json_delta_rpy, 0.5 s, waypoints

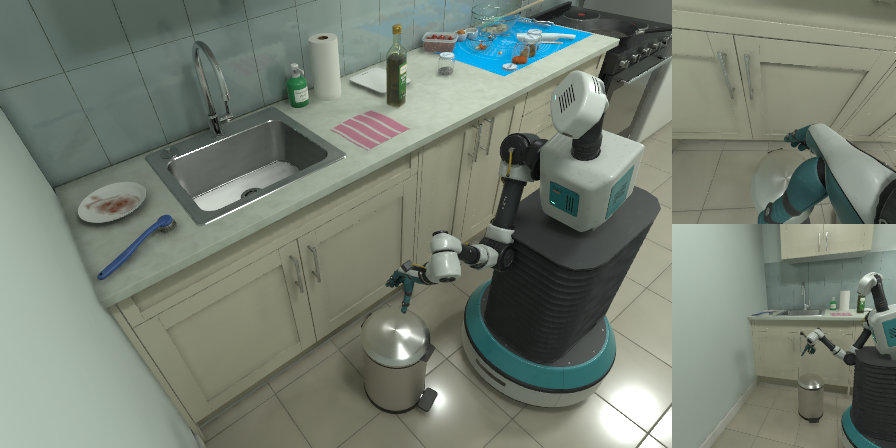R 593 -193 653, 47 -7 -88, -35 -93 -11, 96, tips 15 -12 123, 21 106 124, 4 106 125, -12 107 122, -28 103 103. Camera 1180 429 1709, -40 -63 -66, -80 59 -8

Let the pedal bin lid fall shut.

{"done": true}
